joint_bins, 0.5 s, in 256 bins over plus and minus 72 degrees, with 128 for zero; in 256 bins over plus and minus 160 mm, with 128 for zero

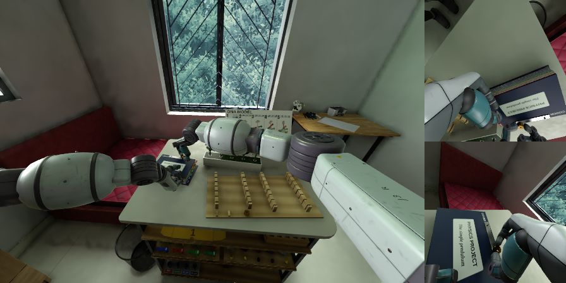R joints 113 12 -93 71 65 -51 31, 889 161 55, 0 -1 -100, 81 58 -1, 8, tips 24 38 133, 26 78 136, 9 54 91. L joints 112 57 -99 119 -134 47 73, 763 166 76, 94 -25 -25, 30 19 94, 0, tips 22 -43 153, 24 -72 155, 9 -54 93. Torso joints 380. Base. Head 0 32. Camera 241 -1 573, 85 0 -53, 0 -100 0

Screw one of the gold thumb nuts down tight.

126 127 130 132 109 116 160 0 129 135 124 130 120 123 128 128 125 128 128 128 128 128 128 128 17 128 128 128 128 128 128 128 128 128 128 128 128 128 128 128
